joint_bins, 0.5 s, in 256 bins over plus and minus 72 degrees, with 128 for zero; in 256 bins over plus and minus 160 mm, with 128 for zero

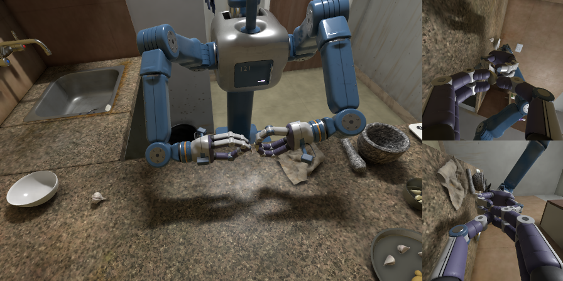R joints 131 19 83 72 -92 -133, 597 -117 153, 2 100 0, 0 0 100, 0, tips 0 -6 145, 12 5 146, -12 5 146. L joints 136 -12 81 90 -82 63, 597 -86 155, -4 -97 -23, 15 -24 96, 9, tips 0 14 128, 12 -12 131, -12 -12 131. Torso joints 575. Camera 993 -210 618, -68 0 -73, 8 99 -7

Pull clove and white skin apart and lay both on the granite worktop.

127 132 126 124 127 129 0 128 128 128 128 128 128 128 128 128 128 128 128 128 128 128 0 128 128 128 128 128 128 128 128 128 128
